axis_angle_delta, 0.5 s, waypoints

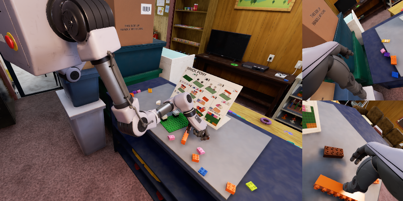R 416 -500 57, 0 0 -100, 5 -100 0, 63, tips 13 5 124, 24 83 125, 5 83 125, -11 40 66, -27 38 59. L 470 275 352, 0 0 -100, -100 0 0, 96, tips 15 12 123, 26 -105 124, 5 -106 125, -16 -106 122, -40 -102 103. Base. Camera -233 -596 642, 72 45 -53, 56 -83 5

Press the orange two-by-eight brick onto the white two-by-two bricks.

right position: 0.1 -1.9 -0.9; rotation: -0.92 0.26 -0.29 0.6; gripper: 5.5; thumb: 0.4 0.9 0.1; index: 0.0 -0.1 0.0; middle: 0.0 -0.1 0.0; ring: 0.0 0.0 0.0; little: 0.0 0.0 0.0
left position: 0.0 0.0 0.0
base: 0.0 0.0 0.0
